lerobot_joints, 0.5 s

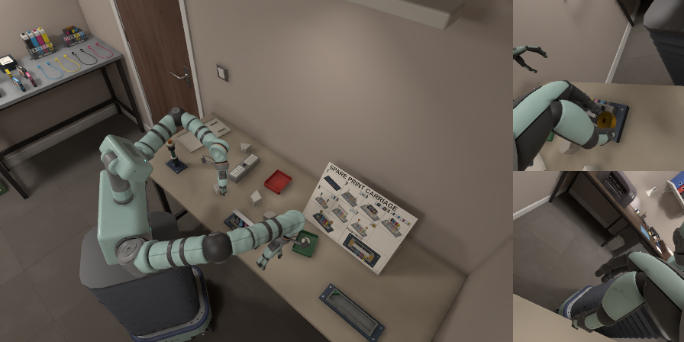R joints 119 50 -127 61 -98 139 -53, 522 -309 180, 0 1 -100, -95 -30 0, 63, tips 13 2 105, 18 77 106, 3 77 105. L joints 90 69 -76 115 -80 62 126, 424 103 140, 0 2 -100, 7 100 2, 11, tips 13 -23 104, 13 -56 105, 6 -38 53. Torso joints 227. Base. Camera 328 -839 1314, 18 65 -74, 96 -28 -1
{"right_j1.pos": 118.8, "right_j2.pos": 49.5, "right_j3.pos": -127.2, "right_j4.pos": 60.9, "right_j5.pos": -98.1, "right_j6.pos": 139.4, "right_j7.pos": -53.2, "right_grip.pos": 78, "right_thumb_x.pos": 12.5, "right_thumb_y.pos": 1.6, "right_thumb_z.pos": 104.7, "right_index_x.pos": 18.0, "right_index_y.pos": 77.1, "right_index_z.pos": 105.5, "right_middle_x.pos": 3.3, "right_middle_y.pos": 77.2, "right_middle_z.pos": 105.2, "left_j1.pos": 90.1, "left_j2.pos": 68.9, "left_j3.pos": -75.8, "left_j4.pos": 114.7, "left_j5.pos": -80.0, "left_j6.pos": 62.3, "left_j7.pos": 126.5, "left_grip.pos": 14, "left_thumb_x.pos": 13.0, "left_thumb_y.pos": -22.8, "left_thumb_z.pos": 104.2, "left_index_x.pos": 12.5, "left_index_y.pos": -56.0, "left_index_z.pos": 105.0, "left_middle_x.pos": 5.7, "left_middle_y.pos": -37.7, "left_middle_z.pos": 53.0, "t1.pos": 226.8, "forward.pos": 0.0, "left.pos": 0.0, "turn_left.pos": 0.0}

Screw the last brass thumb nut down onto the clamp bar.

{"right_j1.pos": 119.1, "right_j2.pos": 49.7, "right_j3.pos": -127.2, "right_j4.pos": 61.1, "right_j5.pos": -98.1, "right_j6.pos": 139.5, "right_j7.pos": -53.2, "right_grip.pos": 78, "right_thumb_x.pos": 12.5, "right_thumb_y.pos": 1.0, "right_thumb_z.pos": 104.7, "right_index_x.pos": 18.0, "right_index_y.pos": 76.8, "right_index_z.pos": 105.5, "right_middle_x.pos": 3.2, "right_middle_y.pos": 77.0, "right_middle_z.pos": 105.2, "left_j1.pos": 92.9, "left_j2.pos": 64.2, "left_j3.pos": -79.5, "left_j4.pos": 117.3, "left_j5.pos": -88.2, "left_j6.pos": 53.0, "left_j7.pos": 148.0, "left_grip.pos": 0, "left_thumb_x.pos": 13.9, "left_thumb_y.pos": -33.9, "left_thumb_z.pos": 101.2, "left_index_x.pos": 13.9, "left_index_y.pos": -46.1, "left_index_z.pos": 102.5, "left_middle_x.pos": 5.7, "left_middle_y.pos": -37.8, "left_middle_z.pos": 53.3, "t1.pos": 225.7, "forward.pos": 0.0, "left.pos": -0.2, "turn_left.pos": 0.0}
